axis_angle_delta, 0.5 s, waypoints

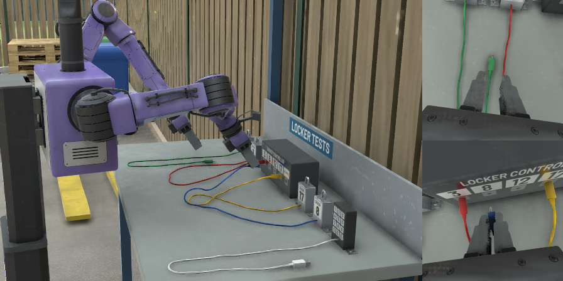R 603 22 942, 53 -7 -84, -13 -99 0, 11. L 493 252 953, 52 -14 -84, -25 -97 1, 26. Base. Camera -169 -1589 1506, 35 90 -27, 93 -36 0

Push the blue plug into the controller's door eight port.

right position: 0.3 -0.2 -0.3; rotation: -0.08 -0.17 0.98 1.0; gripper: 0.0
left position: 0.0 0.0 0.0
base: 0.0 0.0 0.0
